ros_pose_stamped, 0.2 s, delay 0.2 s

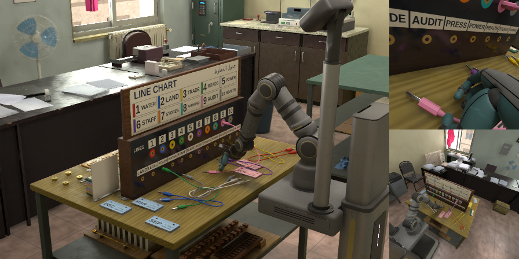R 518 -50 25, 40 28 -87, 58 -82 0, 15, tips 14 20 90, 14 58 91, 5 37 62. Base. Camera -736 1706 942, 59 -74 -32, -79 -62 -1
pose: {position: {x: 0.5177, y: -0.0502, z: 0.0248}, orientation: {x: -0.922, y: -0.293, z: -0.242, w: 0.077}}
gripper: {position: 0.0148}
thumb: {thumb_x: 0.0139, thumb_y: 0.0201, thumb_z: 0.0902}
index: {index_x: 0.0145, index_y: 0.0584, index_z: 0.0910}
middle: {middle_x: 0.0051, middle_y: 0.0367, middle_z: 0.0624}
base: {forward: 0.0000, left: 0.0000, turn_left: 0.000}

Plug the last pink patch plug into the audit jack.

pose: {position: {x: 0.5245, y: -0.0459, z: 0.0204}, orientation: {x: -0.921, y: -0.294, z: -0.243, w: 0.077}}
thumb: {thumb_x: 0.0139, thumb_y: 0.0199, thumb_z: 0.0907}
index: {index_x: 0.0140, index_y: 0.0590, index_z: 0.0909}
middle: {middle_x: 0.0051, middle_y: 0.0367, middle_z: 0.0625}
base: {forward: 0.0002, left: 0.0000, turn_left: 0.000}
